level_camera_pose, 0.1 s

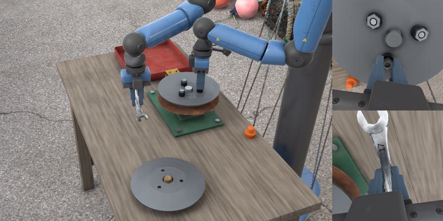R -97 860 1249, 1 100 0, -98 1 -21, 17. L 130 849 1345, 0 100 0, 7 0 100, 16. Base. Camera 994, 0 58 81, 100 -1 0
R476715562501600500402501479017 L533712586500600500507500600016 B500500500

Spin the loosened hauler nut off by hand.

R476715562501600500402501479000 L533712586500600500459500591000
